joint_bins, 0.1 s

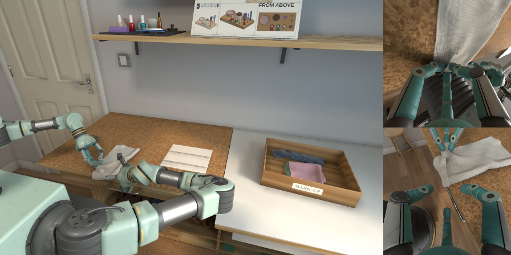R joints 76 47 -91 131 -141 42 -40, 437 -9 23, 31 76 -57, 69 -60 -41, 62, tips 0 -39 146, 34 19 147, -34 19 146. L joints 87 44 -91 86 -82 89 -41, 501 145 28, -22 -57 -79, 66 -69 31, 10, tips 0 12 146, 11 -7 147, -12 -7 147. Torso joints 222. Base. Camera -168 -501 666, 85 23 -47, 26 -97 1

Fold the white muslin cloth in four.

128 128 128 128 128 128 128 111 128 128 128 128 128 128 128 128 128 128 128 128 128 128 128 128 2 128 127 128 127 128 128 129 128 128 128 128 128 128
